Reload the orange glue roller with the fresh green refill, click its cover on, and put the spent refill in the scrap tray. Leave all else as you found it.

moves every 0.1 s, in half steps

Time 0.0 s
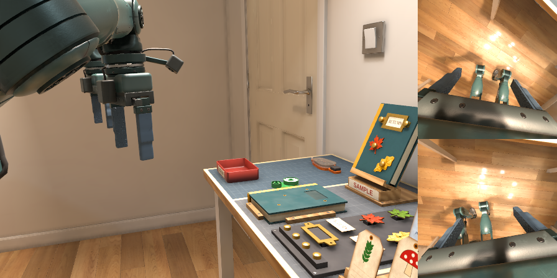C511 R466534395500600499553500415110e465491321 L431533475500600500553500415110e371490517

hold
B502500500
B509500500
B518499499
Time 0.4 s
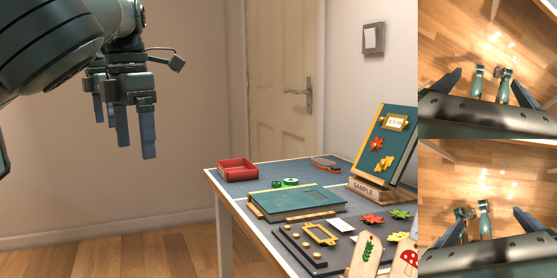C511 R467534395500600500553500415110e466491322 L432532476500600500553500415110e372490518

B527498498
B535498498
B543498498
B550498497
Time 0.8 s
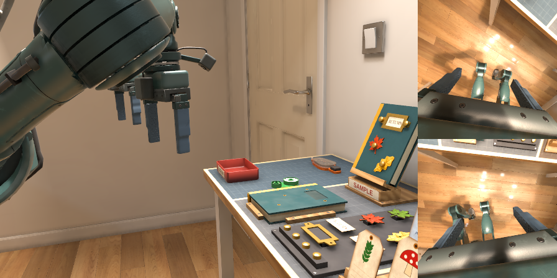C511 R480534402500600500552500415110e479491328 L446532482500600500552500415110e386490525

B556497497
B560497497
B564497496
B567496496
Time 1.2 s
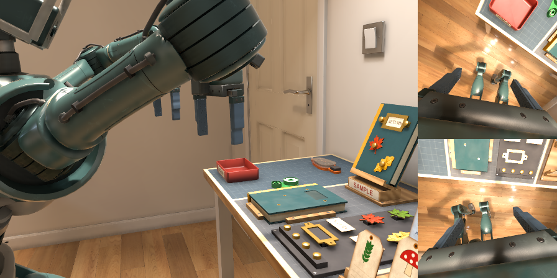C511 R506534415500600500551500414110e501491339 L473532496500600500551500414110e410490537

B568496496
B568496496
B568497496
B566497496
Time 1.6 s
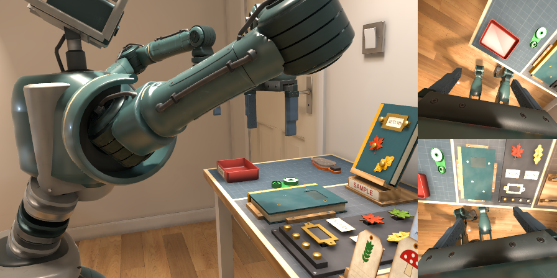C511 R530534426500600500550500414110e527491352 L498532507500600500550500414110e439490551

B563497497
B559497497
B554497497
B547497497
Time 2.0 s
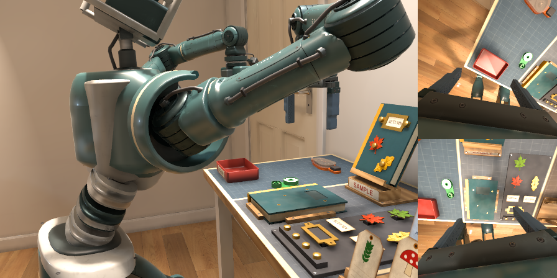C511 R554534437499600499549500413110e550491363 L522533519500600500549500413110e464490563

B540498498
B533499498
B525499498
B516499499
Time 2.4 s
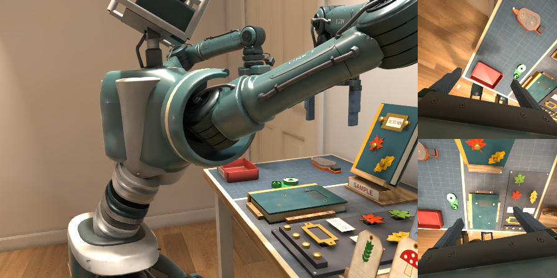C511 R568534443499600499549500413110e563491369 L537533525500600500549500413110e478490569

hold
hold
hold
hold
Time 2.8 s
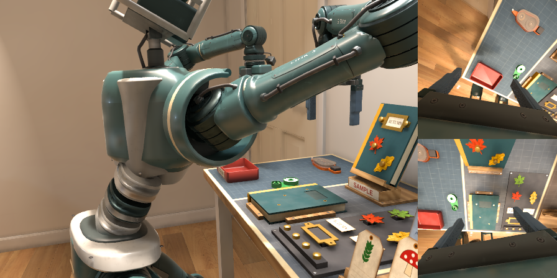C511 R568534443500600499549500413110e564491370 L537532525500600500549500413110e479490570

hold
hold
R508514521507518496460 L520514496500520500460
R519532547517536491460 L542530492500544500500
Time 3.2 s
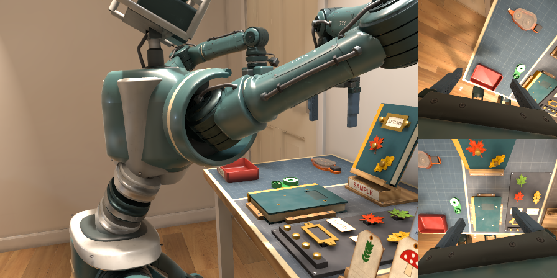C511 R570536447502600503540502409099e565492370 L540535525500600500539500408103e481491569

R530546567526552489460 L564544488500562500500
R534552581535564488460 L575552485500574500500
R537556586540568491460e514506523 L580556482500580500500e566534468
R538556589543568494460 L582556483501582498500e563532463
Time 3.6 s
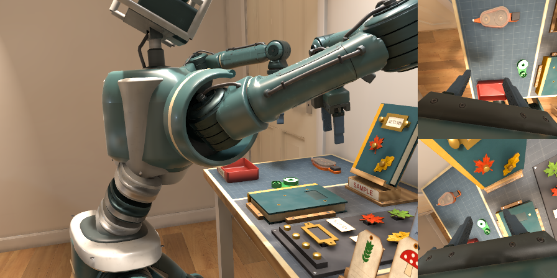C511 R577548464516596524495526403063e568493375 L557546522499600500484500401070e494498564

R536556588546566499460 L582556485501582498500e560536461
R536556590551564503460 L580556484501582498500e559536455
R536554588552562507460 L582556483501582498500
R534552588555558510460 L582556483501582498500
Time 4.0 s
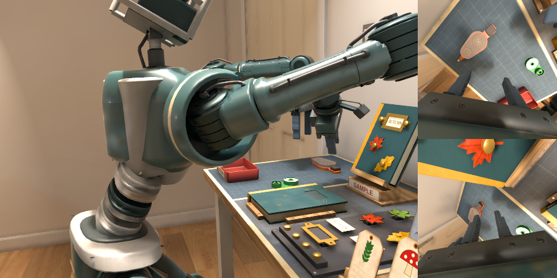C511 R585560484531583546452556432027e573497384 L575558518499600500430499429070e508507554

R535552586557554513500 L582556485501582498500
R532550581556550517500 L577552486501578498500
R526540566545540516500 L562542487501562498500
R519528547534528510500 L544530492502544499500
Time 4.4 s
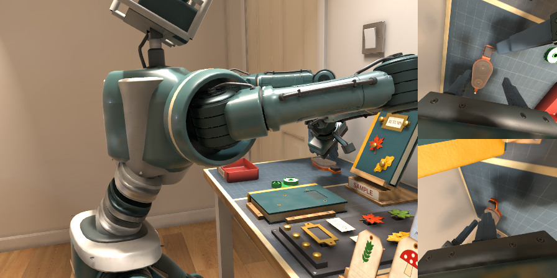C511 R591570500541567562429566475000e579511393 L590569515499600499404499473070e518515540

R512514524520514504500 L524514497502524499500
R504504507 L509504498501508498500
R500498500502500501500
hold
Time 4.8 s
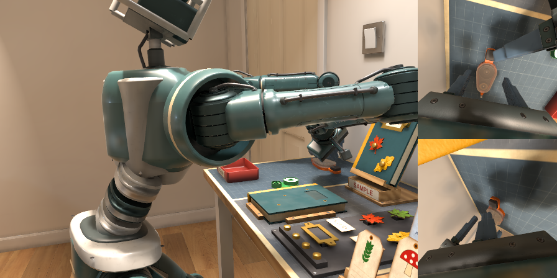C511 R592571502542564564427566481000e580516395 L592570515500600500402500480070e520517536

R502502501 L499502502
R503506505 L498522508500496500500
R504510507500496500500 L498544514500494500500e495512511
R505514510 L498548512e498514508
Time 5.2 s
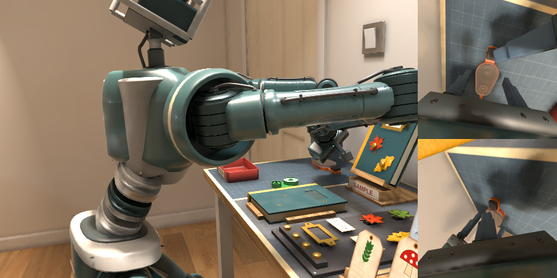C511 R593572503541564565428566480000e580517395 L591576517500600500403500477070e520519537

R506514508500496500500 L498540506500498500500e498522506
R503508505 L500524500e500512500
Le501500498
hold
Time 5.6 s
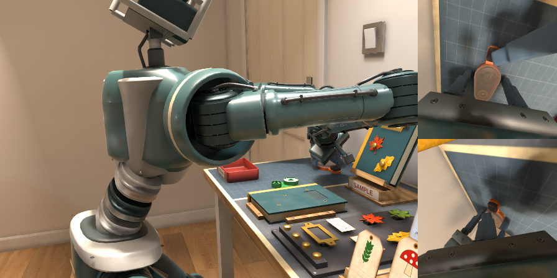C511 R594574504540564565428566479000e581518396 L591580517500600500403500477070e520521537

hold
R506512508 L499500502500500500460
R508522515 L499502502500500500460
R505528512 L499502502500500500460
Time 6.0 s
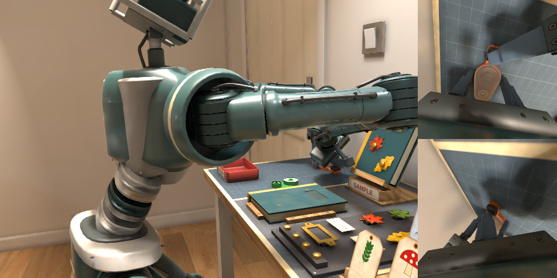C511 R595577506540564566428566479000e581519398 L591580517500600500403500477056e520521538

R501526502 L500500500500500500460
R501536496 L501500498500500500490
R501546496e501518511 L501500498500502500490
R501548496 L501500498500502500490
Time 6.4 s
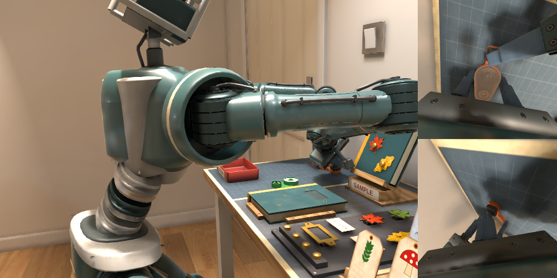C511 R595577506542561567430569481000e581521398 L591580518500600500403501477055e520521538

L501498498
L501492498
L501486498
L501480498
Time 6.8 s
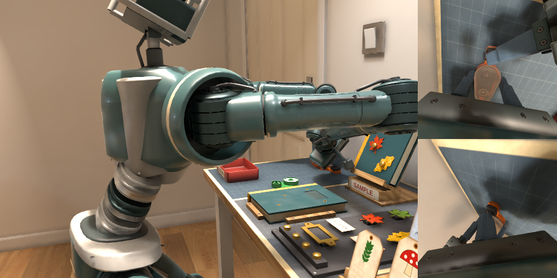C511 R595577506542560568430569481000e581522398 L591578517501600501403501477055e519520538

R501546496 L503484503
R501530496 L504476507
R501512496 L501468511
R501494498 L500476508499500502500
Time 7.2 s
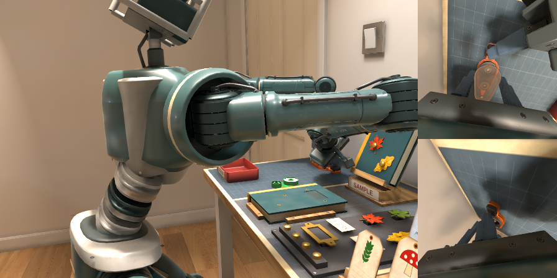C511 R595577506541563566429567480000e581521398 L591572519500600500403500477055e519518539

R501480498
R501478498
R501490498
R500498500
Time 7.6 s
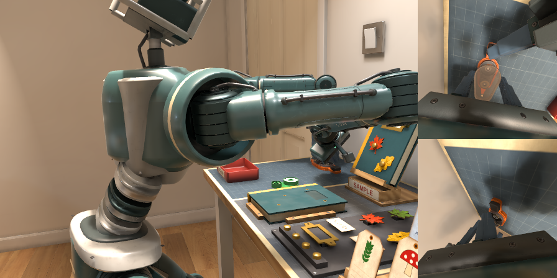C511 R595574506540564565428566479000e581518398 L591572519500600500403500477055e519517538

hold
hold
hold
R500500500500500500540 L479500506
R500500500500500500540 L452500513
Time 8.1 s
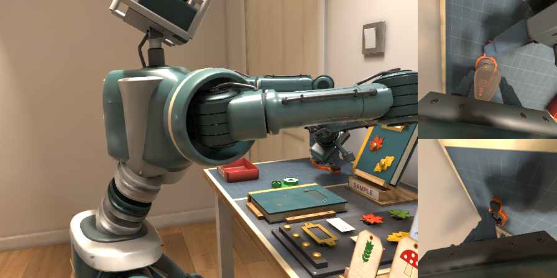C511 R595573506540564565428566479002e581518398 L588572520500600501403500477055e518517541

R500500500498500499540 L430498519
R500498500498500499540 L417498519
R499488502496498501540 L408498521498498501500
R498478506487496502532 L408498521e436488568
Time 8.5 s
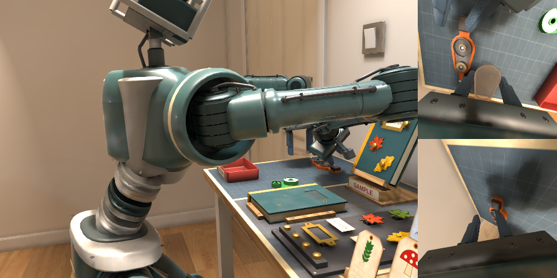C511 R595572506539566564428565476038e581516398 L569571524501600500403501477055e506516558

R498476512469490505500 L415496520
R499480516453484509500e494450563 L420496518
R497486518445478515500 L432498517
R492496519440472520500 L448500514
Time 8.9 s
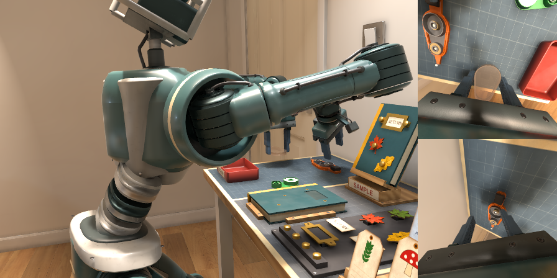C511 R594568509525588540429545446057e579506411 L553571528501600500403501477055e493514569

R491502522439470521500 L471500508
R489510524443470525500 L489500503
R491514522453474524500
R495512517465478519500
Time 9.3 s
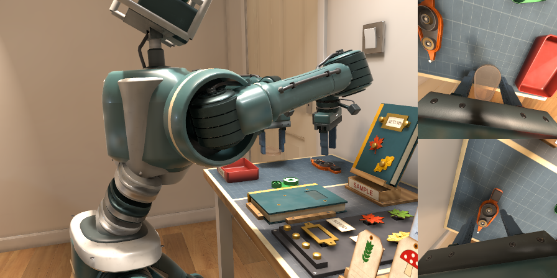C511 R592570515503600506439507421057e574507436 L551571529500600500403500477055e490514572

R497508510480486511500
R501504504493496504500
hold
R501500498
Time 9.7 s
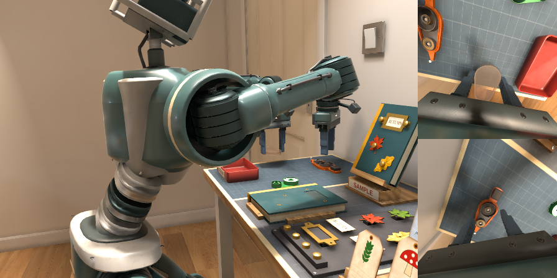C511 R592570516500600500442500419057e570510444 L551571528500600500403500477055e490514571

hold
hold
R500514500
R500536500500498500500
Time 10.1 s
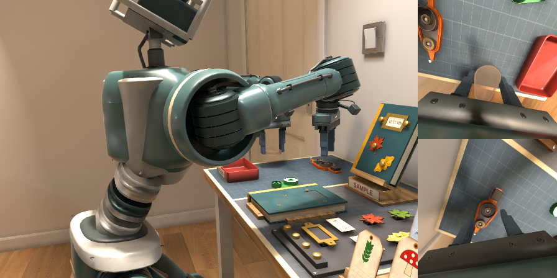C511 R592571515500600500442500419057e571510443 L551571528500600500403500477055e490514571

R500548500
R499542502
R499528502
R500512500
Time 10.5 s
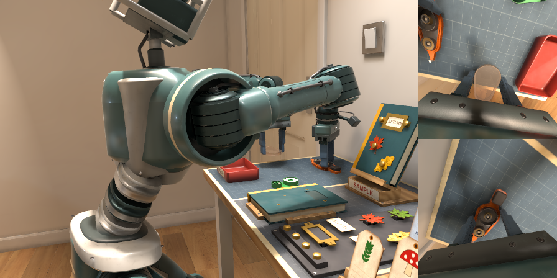C511 R592580516500600500442500418057e571515444 L551571528500600500403500477055e490514571

hold
hold
R500498500500500500496
hold
R500500500
